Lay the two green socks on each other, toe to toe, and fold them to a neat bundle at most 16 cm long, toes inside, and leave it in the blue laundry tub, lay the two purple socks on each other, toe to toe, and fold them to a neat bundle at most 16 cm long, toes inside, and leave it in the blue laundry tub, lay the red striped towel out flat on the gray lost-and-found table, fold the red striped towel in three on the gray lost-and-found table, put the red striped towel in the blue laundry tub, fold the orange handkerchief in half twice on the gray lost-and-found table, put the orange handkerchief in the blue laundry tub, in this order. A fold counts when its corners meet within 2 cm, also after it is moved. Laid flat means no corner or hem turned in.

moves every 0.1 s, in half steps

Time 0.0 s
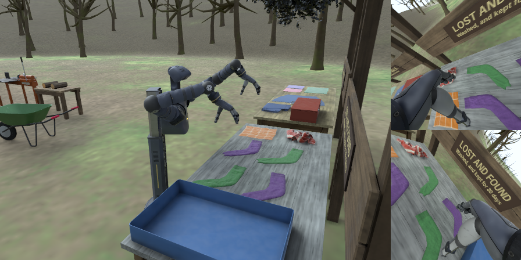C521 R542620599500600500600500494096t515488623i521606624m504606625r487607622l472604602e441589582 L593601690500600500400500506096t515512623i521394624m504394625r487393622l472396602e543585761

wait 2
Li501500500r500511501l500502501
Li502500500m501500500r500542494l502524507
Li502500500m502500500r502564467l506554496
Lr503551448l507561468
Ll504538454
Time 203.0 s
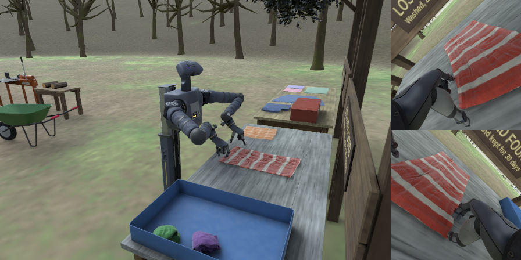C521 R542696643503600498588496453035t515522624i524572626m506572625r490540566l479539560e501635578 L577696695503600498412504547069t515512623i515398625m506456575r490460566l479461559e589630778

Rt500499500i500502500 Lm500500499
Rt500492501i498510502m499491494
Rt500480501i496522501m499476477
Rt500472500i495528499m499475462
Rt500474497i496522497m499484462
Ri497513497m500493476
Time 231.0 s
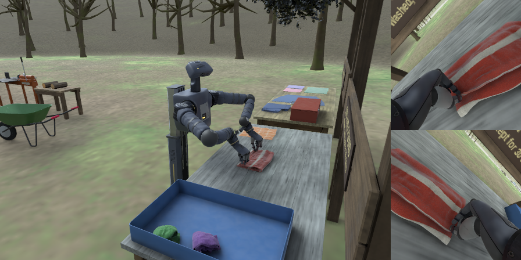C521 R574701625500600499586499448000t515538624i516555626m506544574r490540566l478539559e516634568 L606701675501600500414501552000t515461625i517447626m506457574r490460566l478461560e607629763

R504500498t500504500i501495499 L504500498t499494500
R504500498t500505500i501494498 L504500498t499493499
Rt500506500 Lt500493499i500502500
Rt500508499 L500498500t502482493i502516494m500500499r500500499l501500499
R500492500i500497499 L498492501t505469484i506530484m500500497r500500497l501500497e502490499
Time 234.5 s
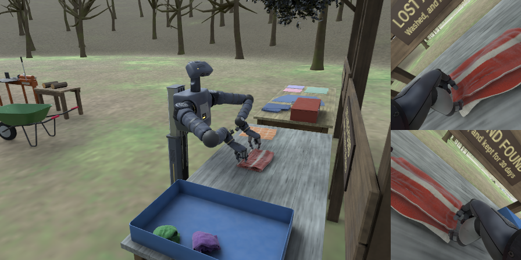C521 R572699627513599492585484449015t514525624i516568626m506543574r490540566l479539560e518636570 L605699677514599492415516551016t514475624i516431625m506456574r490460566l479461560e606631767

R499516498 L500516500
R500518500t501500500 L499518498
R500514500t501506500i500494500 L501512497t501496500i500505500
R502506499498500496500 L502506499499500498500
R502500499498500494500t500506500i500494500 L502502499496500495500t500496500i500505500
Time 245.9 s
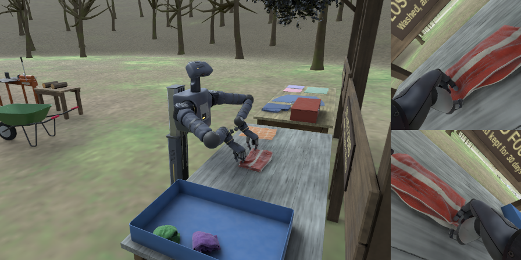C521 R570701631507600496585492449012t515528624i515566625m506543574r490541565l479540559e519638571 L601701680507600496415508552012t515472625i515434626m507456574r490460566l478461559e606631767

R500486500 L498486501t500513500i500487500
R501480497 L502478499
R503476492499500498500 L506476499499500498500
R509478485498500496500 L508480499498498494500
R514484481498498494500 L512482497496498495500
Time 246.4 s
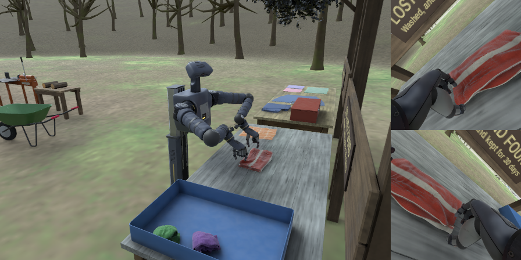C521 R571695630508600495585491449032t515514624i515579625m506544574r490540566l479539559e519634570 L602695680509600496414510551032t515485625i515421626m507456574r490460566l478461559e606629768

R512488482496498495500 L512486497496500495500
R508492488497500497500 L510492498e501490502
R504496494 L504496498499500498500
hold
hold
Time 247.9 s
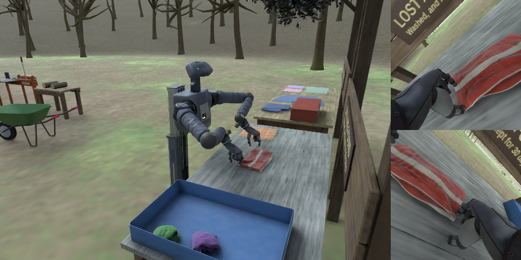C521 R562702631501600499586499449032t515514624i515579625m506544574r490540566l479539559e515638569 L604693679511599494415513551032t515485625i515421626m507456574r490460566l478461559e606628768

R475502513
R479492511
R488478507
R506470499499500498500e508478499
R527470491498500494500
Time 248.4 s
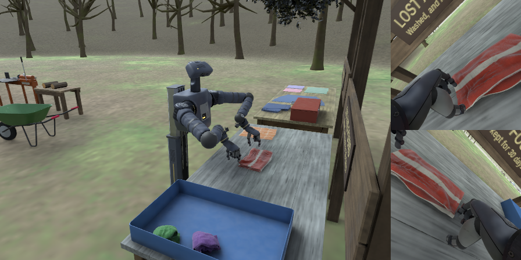C521 R559698632502600499586498449032t515514624i515579625m506544574r490540566l479539559e516637569 L604693679511599494415513551032t515485625i515421626m507456574r490460566l478461559e606628768

R544476481494500492500
R553482477493500490500
R550486479493500490500
R539490484494498492500
R520494491e504488500
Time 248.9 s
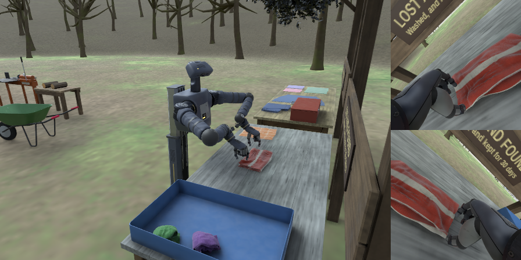C521 R572694627510599494586488450032t515514624i515579625m506544574r490540566l479539559e517633569 L604693679511599494415513551032t515485625i515421626m507456574r490460566l478461559e606628768

R506498498499500498500
hold
hold
R500512500 L498512501
R499524503 L497526503
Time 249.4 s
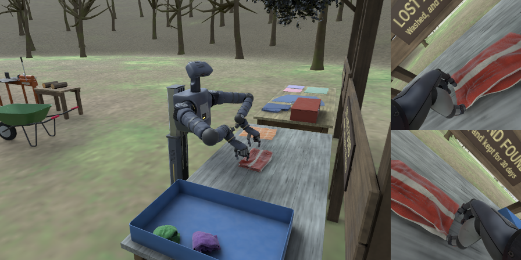C521 R573695627510599494585488450032t515514624i515579625m506544574r490540566l479539559e517633569 L603695679511599494415513551032t515485625i515421626m507456574r490460566l478461559e606628768

R500536504 L497536503500498500500
R502540504500498500500 L497540503
R501536502 L499536503
R500526500 L498526501
R498518501 L500516500
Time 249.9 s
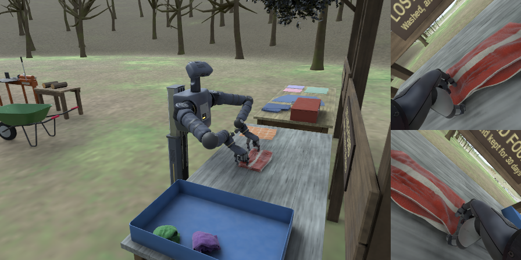C521 R573704627511599494586488450032t515514624i515579625m506544574r490540566l479539559e517639570 L603704680511599494414513550032t515485625i515420626m507456574r490460566l478461559e605634767

R500510500t500505500i500496500 L500512500t500494500i500504500
R502506499t500506500i500495500 L502506499t500493500i500505500e501498493
R501504497 L504502498i500505500
R503502497500500500500t500504500i500495500 L504502498t500495500i500506500
R503502497t500503500i500495500e502494499 L504502498t500495500i500506500
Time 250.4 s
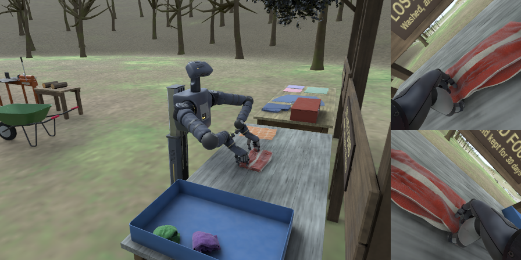C521 R573705627511599493586487450024t515520624i515575626m506544574r490540566l479539559e517639570 L604705679511599494414513550023t515478625i515425626m507456574r490460566l478461559e605634767

R503502497t500503500i500495500 L506502498t500495500i500506500
R506502498t500504500i500494500 L505502496t500495499i500507499
R505502496i500494500 L505502496t500494499i500508499
R505502496t500504500i500494500 L504502498
R505502496t500504500i500493500 L504502498i500506500
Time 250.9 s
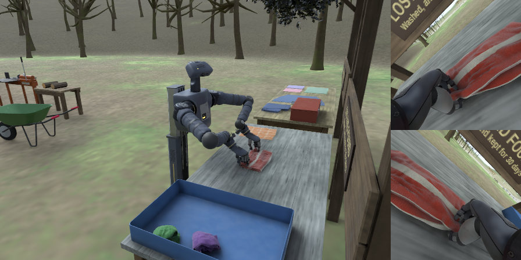C521 R575705626511599493586487450018t515524624i515570626m506543574r490540566l479539559e517638570 L605705678511599494414513550012t515471624i515431625m507456574r490460566l478461559e606634766

R505502496t500504500i500493500 L504504498t499497500i500506500
R505502496t500504500i500492499 L506504498t500497500
R505504496t500505500i501492499 L506504498i501507500
R505504496t500505500i501492499 L504504498t500497500i501507500
R505504496t500506500i500497500 L504504498t500497500i501507500
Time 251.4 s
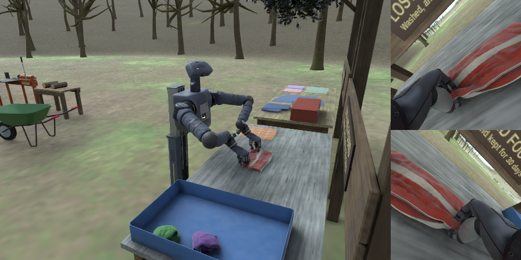C521 R576705626511599493586487450011t515527625i515564626m506543574r490540566l479539559e517638570 L606705678512599493414513550007t515469624i515437626m507456574r490460566l478461559e606633766

R505504496t500506499 L506504498t500496500i501508499
R505504496t500505499 L506504498t500495500i501509499
R507504495t501516495i503483495m500500499r500500499 L506506498t500494500i501505499
R507504495t503529489i506470487m500500497r500500497l500500498 L506506498t501490498i502511497
R507504495t504538481i508461479 L506506498t503475490i505525489m500500497r500500498l501500498
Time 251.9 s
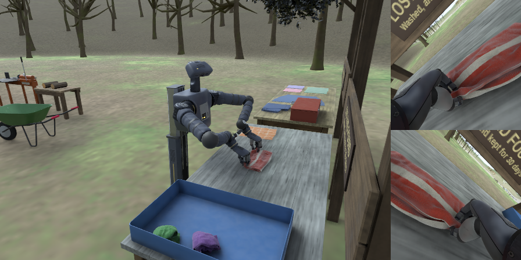C521 R577705625511599493586487450001t516535623i516558625m506544572r490540564l479540558e517638570 L607704677511599494414513550003t515467625i516443626m507456574r490460566l478461559e606633765

R505504496t504533483i507465480m500500497r500500497l500500497 L506506498t505462482i508537480r500500497
Rm500500497r500500497 Lt505460479i508538477m500500497l501500497
Rt504533483m500500497r500500497l501501498 L504502498m500500497r500500497
R505494496t504533483i507465480m500500497r500500497l501501498 L506494498i508535478m500500497r500500497l501500498
R507480495m500500497r500500497l500501498 L507482497i508536478m500500497r500500497l500500498
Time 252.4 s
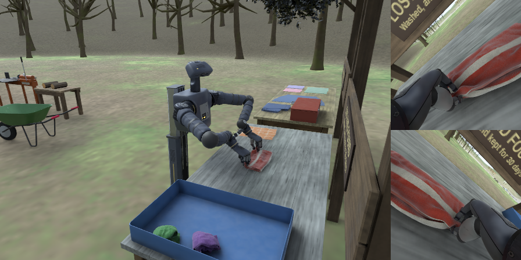C521 R578703624511599493586487450000t516536623i516558625m506544568r490540560l479540554e517637570 L608703677511599494414513550000t516465624i516446625m507456569r490460562l479461555e606633765

R510466493t504534483m500500497l500500498e502474495 L509466496m500500497r500500497l500500498
R510456493i507465480m500500497r500501498l500500498e502470495 L510454493m500500497l500500498
R509458496m500500497l500501498e499476494 L508460494t504461479m500500497r500499497l500499498
R506470498i507464479r499501498e500480496 L507470495i508537477m500500497l500499498
R504484498t504535482m500501498r499501499l500501499 L504484498m500500497
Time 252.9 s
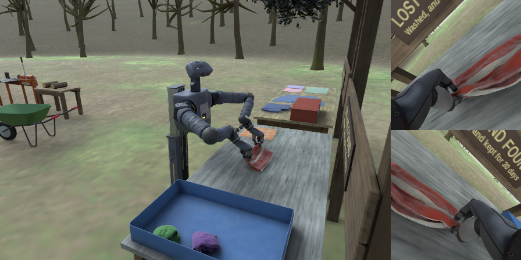C521 R580694623511599494586487450000t516536623i516558625m507544564r490541557l478542552e517631568 L611694675511599494414513550000t516465624i516447625m507456564r490460558l478460552e607628766

Lm500499498r500499499l500499499
Rr500502499 Lr500499499l500499499
hold
Lr500499499
R501500497 L500500500
R505492496 L505492496r499499499
R512480493 L514480492r499498499
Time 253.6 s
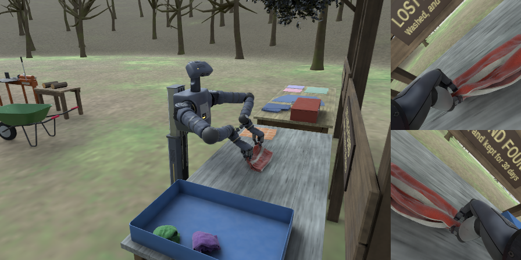C521 R581693623511599494586487450000t516537623i516558625m507545563r490543556l478542551e517630568 L611693675511599494414513550000t516465625i516447625m507455563r490458556l478459551e607627766

R522464486 L524464485e505474496
R533452480 L533452481r500499500e506464493
R538444477 L538444477
R540442476 L540442476
R542440476e502462499 L542438476
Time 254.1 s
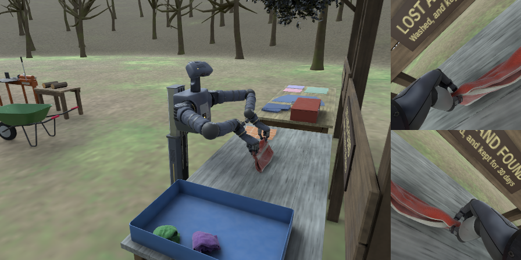C521 R588682618511599494586487450000t516537623i516558625m507545563r490543556l478542551e517622567 L619682670511599494414513550000t516465625i516447625m507455563r490457556l478458551e608619764

R544438475e504460500 L544438475
R547438478e506464504 L546438476e503482492
R549442481e511472506 L550442479e502472488
R555450492500504500500e527478517 L561452485500504500500
R561460500499508498500e543478530 L573460493500508500500
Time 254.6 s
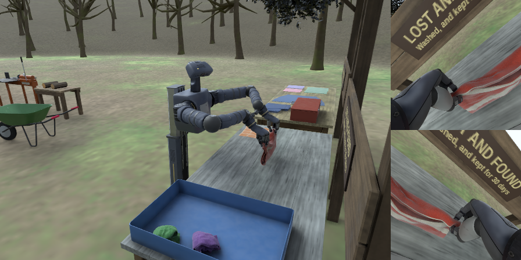C521 R603664612511599494585487449000t516537623i516558625m507545563r490543556l478542551e521613569 L634664664511599494415513551000t516465625i516447625m507455563r490457556l478458551e609611761

R566474511500508500500 L581474500500508500500
R571478518500508500500 L587478504499510498500
R571478520499510498500 L589478505499510498500
R569478519499512498500 L589478505500510500500
R569480519500510500500 L587478504500510500500
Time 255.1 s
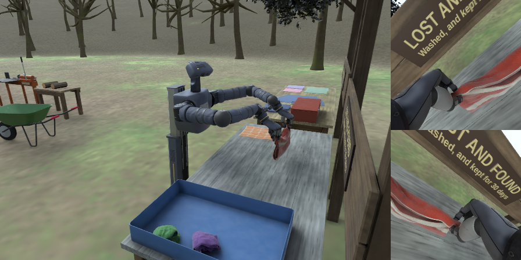C521 R622658616510599493580487441000t515537623i516558625m507545563r490543556l478542551e536611582 L658658665510599493420512558000t516465625i516447625m507455563r490457556l478458551e609610760

R571480518500510500500 L587480506499510498500e505492476
R571480518499510498500 L587480506499512498500e505496472
R569480519499510498500 L587478506499512498500
R567480519499510498500 L583480506500510500500
R562480517499510498500i507464479e541490576 L579482506500508500500
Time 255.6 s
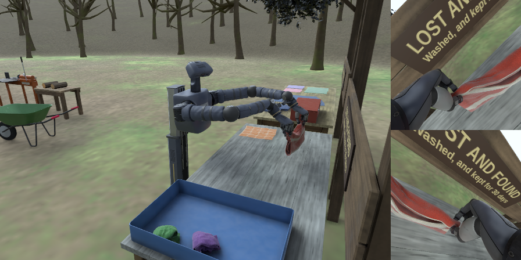C521 R642652621509599492574488434000t515537623i517557625m507545563r490543556l478542551e549609600 L682652666509599491426512566000t517465625i516447625m507455563r490457556l478458551e611610750

R546484511499506498500e527488558 L558486504501506497500
R531490506499504498500 L538490503501504497500
R512494502 L518494501
hold
R499498498
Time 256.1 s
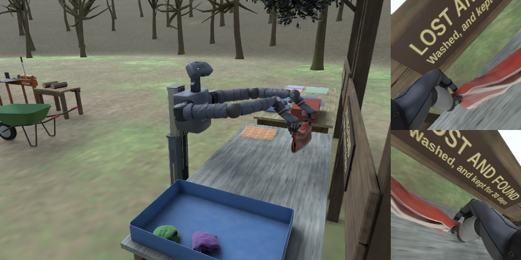C521 R649650623509599491571487431000t514537623i516557625m507545563r490543556l478542551e553608610 L692650666509599492428512569000t517465625i516447625m507455563r490457556l478458551e612611741

R500500500
hold
hold
hold
L501498502
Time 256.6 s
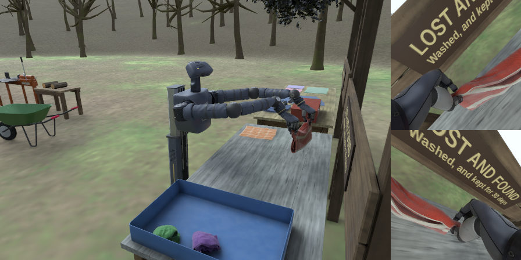C521 R649650623509599491571487431000t514537623i516557625m507545563r490543556l478542551e553608610 L692650667509599492428513569000t517465625i516447625m507455563r490457556l478458551e612611741

L501498502500502500500
hold
hold
hold
hold
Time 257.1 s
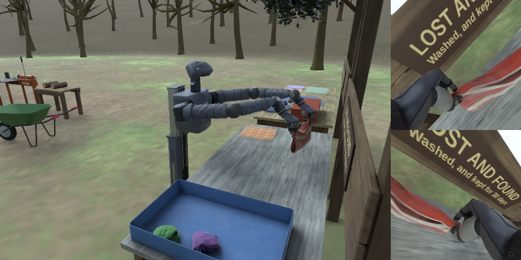C521 R649650623509599491571487431000t514537623i516557625m507545563r490543556l478542551e553608610 L692650667509599491429513569000t517465625i516447625m507455563r490457556l478458551e612611741

hold
hold
hold
hold
hold
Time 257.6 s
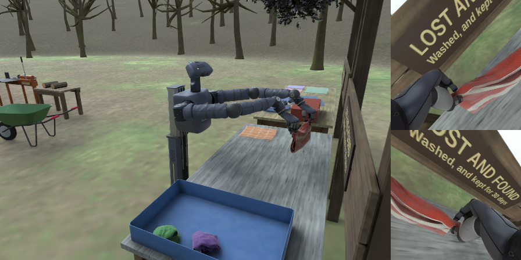C521 R649650623509599491571487431000t514537623i516557625m507545563r490543556l478542551e553608610 L692650667509599491429513569000t517465625i516447625m507455563r490457556l478458551e612611741

hold
hold
hold
hold
B501500497
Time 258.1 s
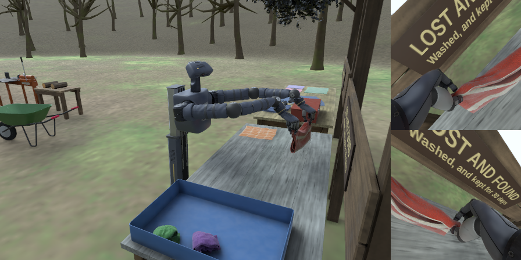C521 R649650623509599491571487431000t514537623i516557625m507545563r490543556l478542551e553608610 L692650667509599491429513569000t517465625i516447625m507455563r490457556l478458551e612611741

B502500491
B503500483
B504500475
R498500494 L498500494 B505500467
B507500460
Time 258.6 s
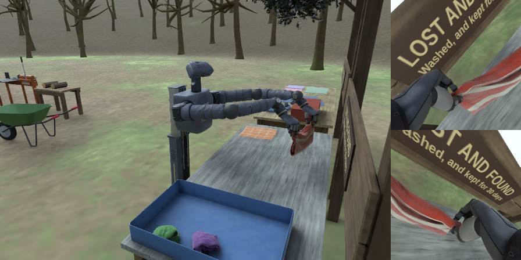C521 R645650611509599490566487426000t514537623i516557625m507545563r490543556l478542551e548608604 L691650651508599491434513574000t517465625i516447625m507455563r490457556l478458551e616611731

B508500453
R499500498 L499498498 B509500447
Ri507464479 L499498498 B510499441
B511499436
L497500497 B512499432
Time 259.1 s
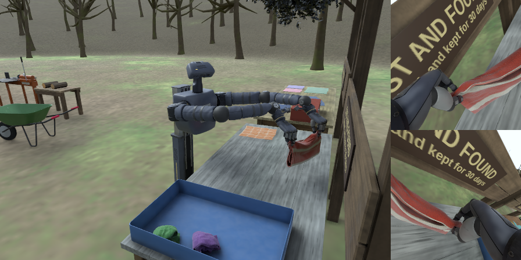C521 R630650580507599489551487415000t512537623i517557625m507545563r490543556l478542551e531608590 L682650611507599489449513585000t517465624i516447625m507455563r490457556l478458551e625611700

L497500497 B512499428
R497500499t508536482 B513499424
B514499422
R497498499 B514499420
Ri507464479 Lt503461479 B514499419
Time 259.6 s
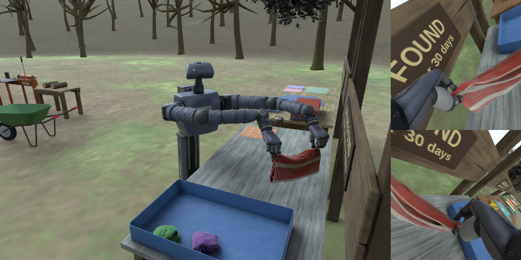C521 R592650536503599487522487403000t510537623i517556625m507545563r490543556l478542551e504608578 L651650549503599488478512597000t518465624i516447625m507455563r490457556l478458551e625611655

R498498501 B514499418
B514499419
Rt510537481 B513499420
Ri507465478 B513499423
B513499425
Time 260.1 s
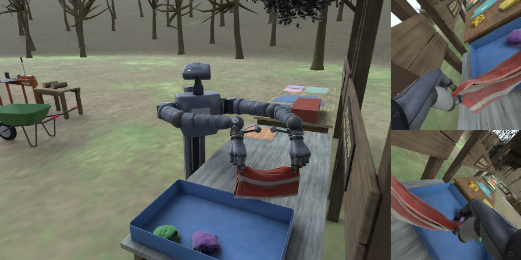C521 R548650509499599487494487401000t508537623i517554625m507545563r490543556l478542551e473608574 L609650505499599488506512599000t518465625i516447625m507455563r490457556l478458551e612611611

B512499429
B511499433
B511499438
B510499444
R503498501i507466479 L503498501 B509499450
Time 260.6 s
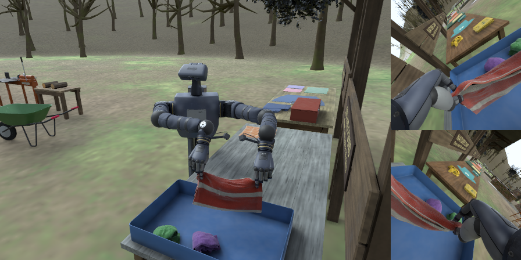C521 R499650496496599488467487407000t506537623i517553625m507545563r490543556l478542551e448608578 L556650475496599488534512593000t519465624i516447625m507455563r490457556l478458551e592611578

B507499456
B506499463
L503498503 B505499471
B504499479
R503500501 B502499486
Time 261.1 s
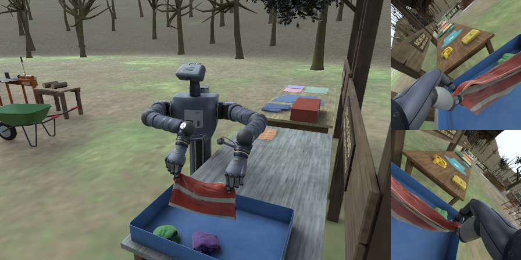C521 R476650494494599488455487412000t506537623i517552625m507545563r490543556l478542551e436608582 L530650466495599489546512588000t519465624i516447625m507455563r490457556l478458551e578611564

R505500502 L505500502
hold
hold
R500498500
hold
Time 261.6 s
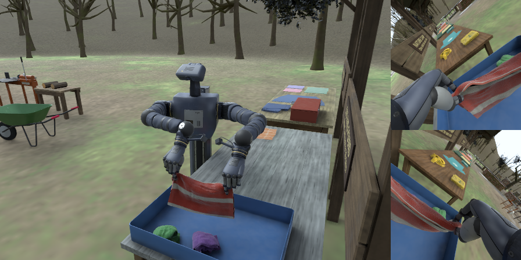C521 R475650494494599488454487412000t506537623i517552624m507545563r490543556l478542551e435608583 L528650466494599489546513588000t519464624i516447625m507455563r490457556l478458551e578611563

hold
hold
hold
B500500500
hold
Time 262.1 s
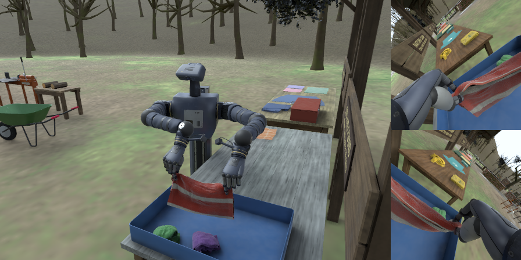C521 R475650494494599488454487412000t506537623i517552624m507545563r490543556l478542551e435608583 L528650466494599489547513588000t519464624i516447625m507455563r490457556l478458551e578611563

hold
R500506500 L500506500496500502500
R501514502 L499514498491500504500
R501526502 L498526496482500510500
R498534501 L496536495478500514500
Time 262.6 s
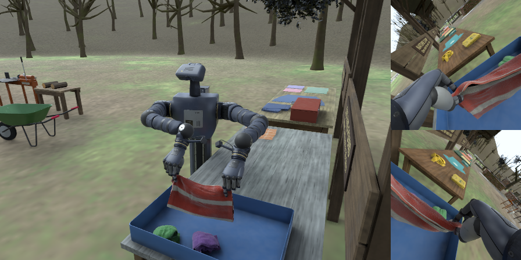C521 R475653494494599488454487412000t506537623i517552624m507545563r490543556l478542551e435610583 L528653465491598482546521586000t519464624i516447625m507455563r490457556l478458551e582614565

R498538501 L498542494474500515500
R501540502502500499500 L497544493471500514500
R501540502 L498542494473500514500
R499538503 L496538495475500513500
R499526503 L497530497481500510500
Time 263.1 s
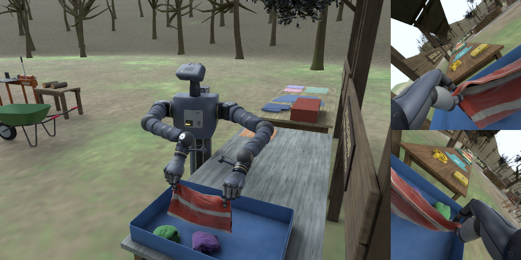C521 R475663495494599489454488412000t506537623i517552624m507545563r490543556l478542551e434616582 L527663463480590460542545579000t519464624i516446626m507455563r490457556l478458551e589625568

R499518503 L497520499488502507500
L499508498493500505500
hold
hold
hold
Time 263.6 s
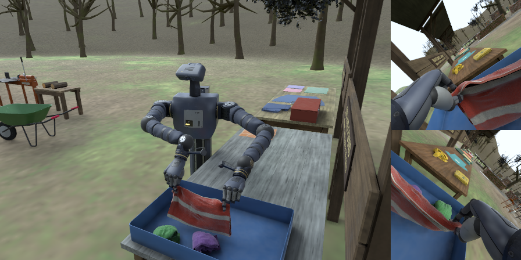C521 R475666495494599489454488412000t506537623i517552624m507545563r490543556l478542551e434617582 L526667462475585453539553575000t519463624i516446626m507455563r490457556l478458551e590628569

hold
R500500500
hold
hold
hold
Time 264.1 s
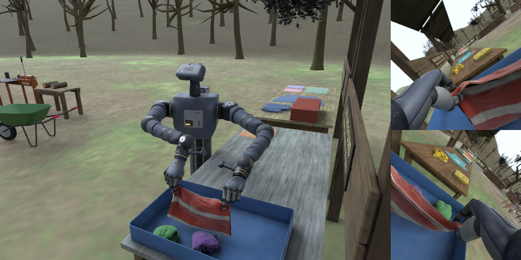C521 R474667495494599489454488412000t506537623i517552624m507545563r490543556l478542551e434617582 L526667462475585453540553575000t519463624i516446626m507455563r490457556l478458551e590628569

R500512500 L497512499
R500526500e502524499 L497524497501500497500e494508501
R501540502 L498540496505500496500e487498495
R502546506 L499546498507500497500e484500494
R505542513 L507540512509500496500
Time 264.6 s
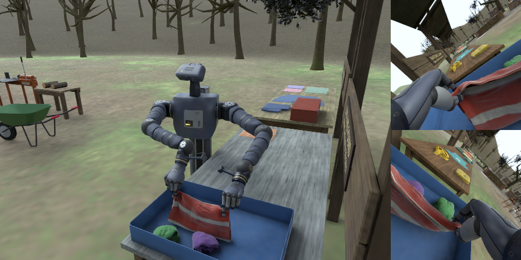C521 R475673495494599489453488412000t506537623i517552624m507545563r490543556l478542551e435622582 L526673461477586455541550576000t519463624i516446626m507455563r490457556l478458551e587629568

R509536520 L517536530510500493500
R513534525 L521534539514500492500
R514536529e493530503 L520534542518500490500
R514540529e495540504 L521536539518500490500
R514540529e496538506 L518540538518500490500
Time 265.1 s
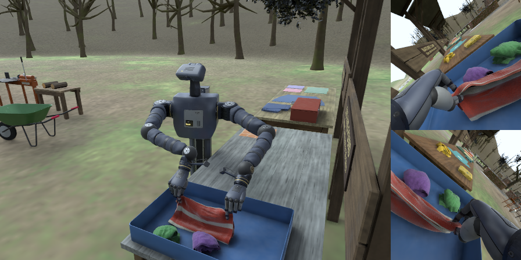C521 R478684501494599489454488412000t506537623i517552624m507545563r490543556l478542551e433630583 L530684470483593467543537582000t519464624i516446626m507455563r490457556l478458551e593630571

R515542531 L518544538518500490500
R516544532 L519544535516500491500
R518544532e499536509 L519544535515500494500
R518542532e502542510 L517540534515502494500
R517538534 L517536534512502493500t502461479
